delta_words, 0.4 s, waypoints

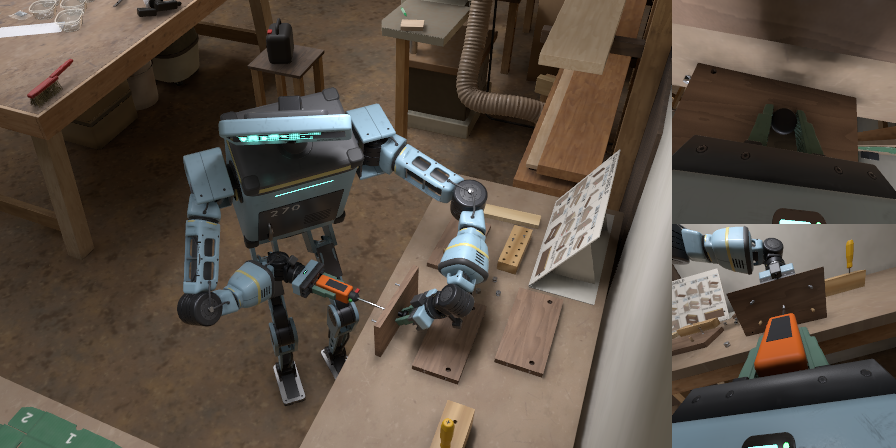R -74 1471 1308, 86 -1 -51, -51 1 -86, 42. L 117 1471 1198, -61 71 35, -50 -1 -86, 30. Base. Camera 2312, -3 68 73, 100 5 0

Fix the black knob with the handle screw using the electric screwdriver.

R right 3 up 1 near 2 tipaway 0 close 10 L right 0 close 30 B500500500
